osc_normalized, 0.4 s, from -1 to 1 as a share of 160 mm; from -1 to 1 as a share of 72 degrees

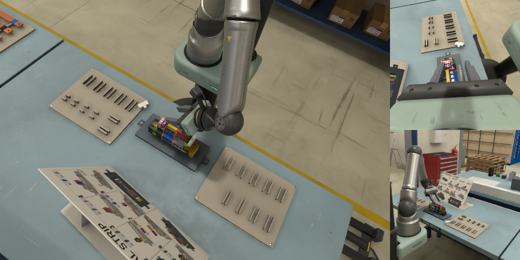R 406 91 127, -8 -76 -64, -99 11 0, 48. Base. Camera 818 315 840, -48 -17 -86, -51 85 12

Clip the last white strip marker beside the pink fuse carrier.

[-0.134, -0.519, -0.061, 0.367, -0.069, -0.121, 0.13, 0.000, 0.000, 0.000]
